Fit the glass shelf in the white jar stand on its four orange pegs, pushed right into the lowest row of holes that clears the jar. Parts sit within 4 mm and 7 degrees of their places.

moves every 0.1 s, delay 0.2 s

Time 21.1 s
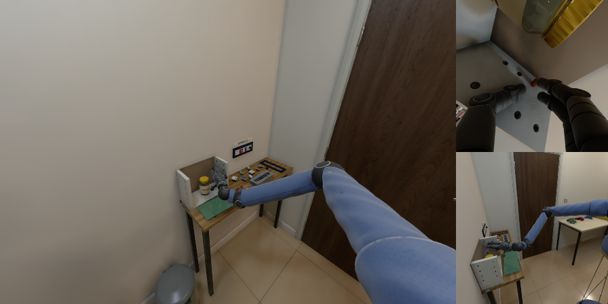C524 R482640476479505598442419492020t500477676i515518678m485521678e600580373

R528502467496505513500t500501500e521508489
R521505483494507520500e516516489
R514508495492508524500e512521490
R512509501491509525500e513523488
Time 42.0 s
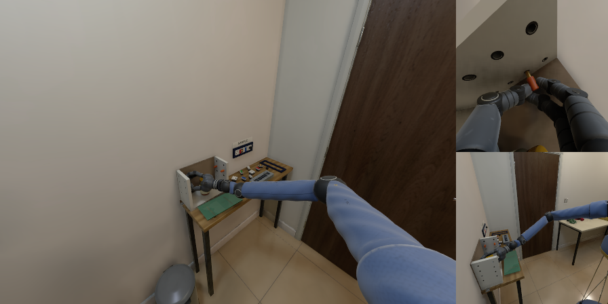C524 R434641455406504533517421559000t500489675i515516679m485500674e600595369

R496498496
Ri500472486
R497498497
hold
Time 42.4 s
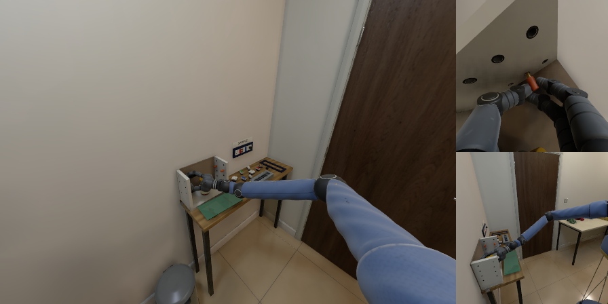C524 R433640454406504533517421559000t500489675i515516679m485500674e600593370

hold
hold
R496499496
R494499494
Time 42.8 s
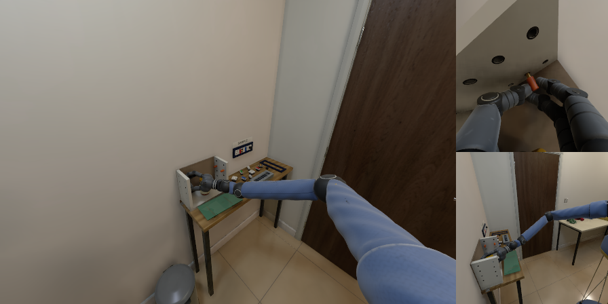C524 R433640454406504533517421559000t500489675i515515678m485500674e600593370

R493498493
R493498493
R493499494
R494499494t500516493
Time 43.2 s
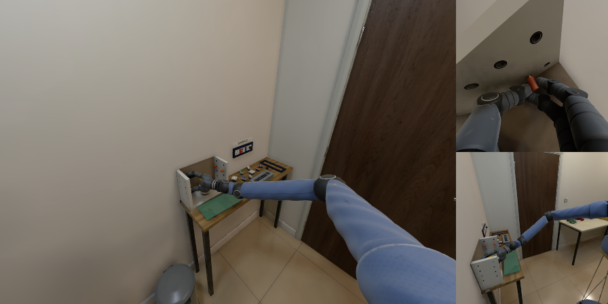C524 R431640452406504533517421559000t500489675i515515679m485500674e599594370

R495498495
hold
hold
R497498497t500508497i500485494m500496498
R499498499t500500499i500499500m500499500
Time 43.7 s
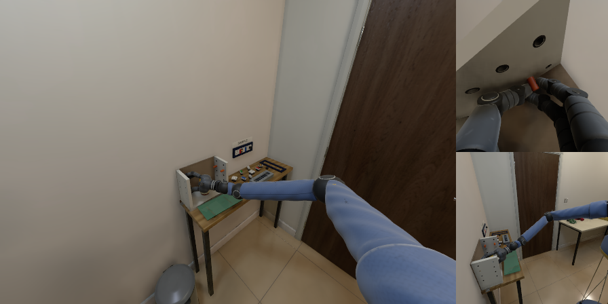C524 R430640452406504533518421559000t500490675i515516679m485500674e599594370

R499497499t500499500i500501500m500502500
R500497499t500498500i500502500m500503500
R501497500t500497500i500503500m500504500
R503496499t500492500i500506499m500512501
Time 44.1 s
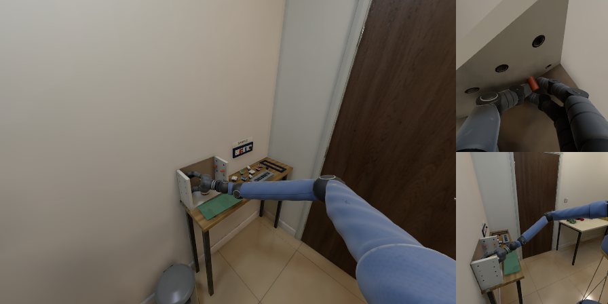C524 R431640452405504532517421559000t500488675i515518679m485502674e599594370

R509496493t500490501i500505499m500514503
R516498485t500491501i500501499m500513503e517497494
R525499475502500498500t500497501i500498500m500508503e528493490
R533498467504500497500m500505502e538490485
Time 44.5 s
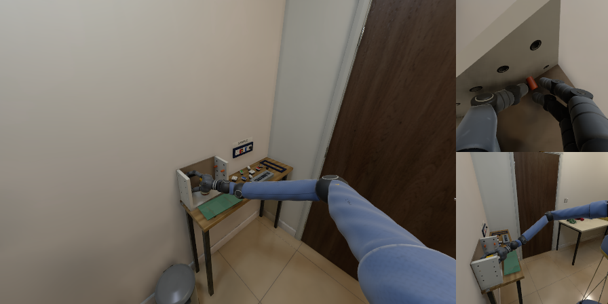C524 R435640450406504533517421559018t500478676i515522678m485515676e604593368

R539499460504500496500e543489481
R541499460505499495500t500501500e545488478
R542501476509499491500e538483481
R541504496514498487500m500501500e530477486
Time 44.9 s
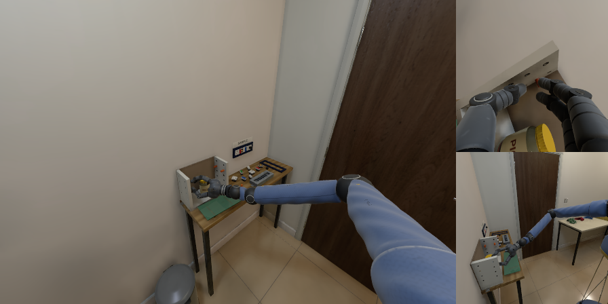C524 R451640434406508534513417554019t500478676i515520678m485519678e622587360

R540506513518498484500e522474491
R539508523519498481500e516474494
R539507527520498480500e513474495
R540507528520499480500e512475495
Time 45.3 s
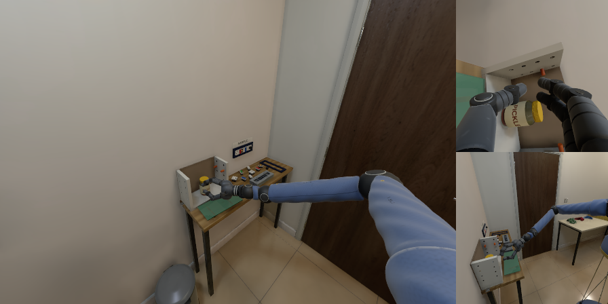C524 R468643438409520535492406533019t500478676i515520678m485520678e632577355

R539507527520499480500e509479496
R538507527520499480500e508481496
R539508527520499480500e506482497
R539508527521499480500e504485498
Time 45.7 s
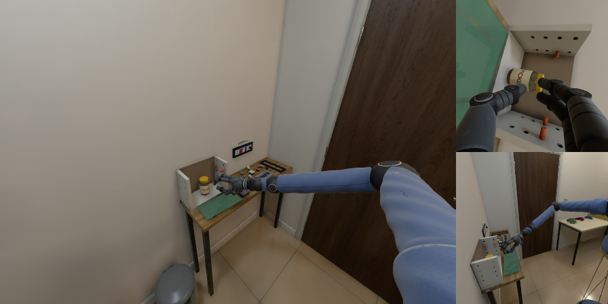C524 R486647450416535542463407503019t500478676i515520678m485520678e637567353

R538507527521500481500e505488497
R538507527520500481500e503490498
R538508526520500480500e503491498
R538507526520500480500e501494499
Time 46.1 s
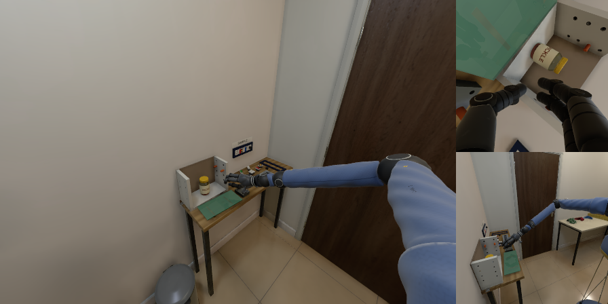C524 R504651462426543552439424476019t500478676i515520678m485520678e639561352

R536509524519500482500e501499499
R531506521517500484500e499500501
R523506515513500488500e498503502
R515502510508500492500
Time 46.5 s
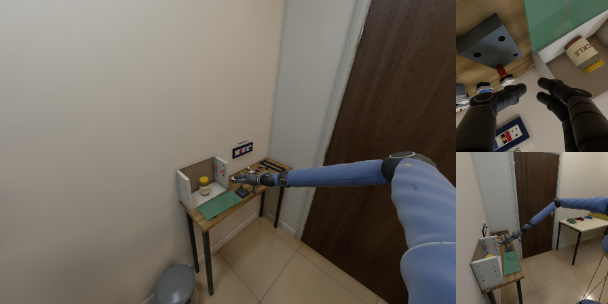C524 R520656473438545564422453458019t500478676i515520678m485520678e640559351

R507500504504500496500
R501498501
hold
hold
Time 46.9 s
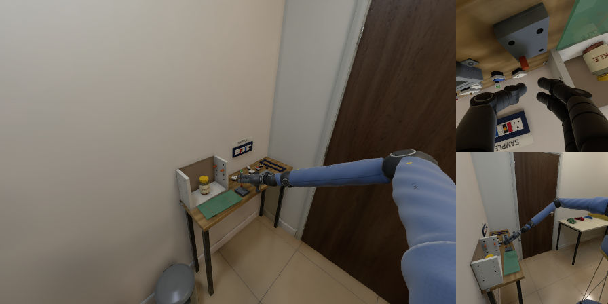C524 R524656477441545567420462454019t500478676i515520678m485520678e640558351

R500507499500501500500
R500515500500502499500
R500519500
R499517499
R499513499
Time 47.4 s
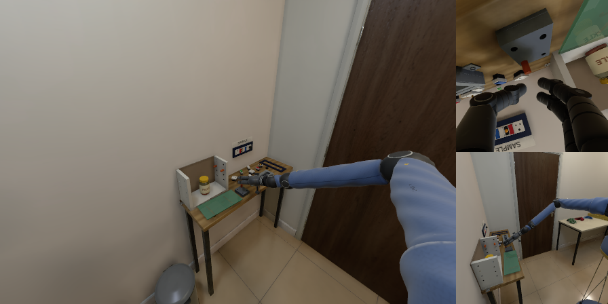C524 R524660477442545568419463456019t500478676i515520678m485520678e638561352

R499509499
R499504499
hold
hold
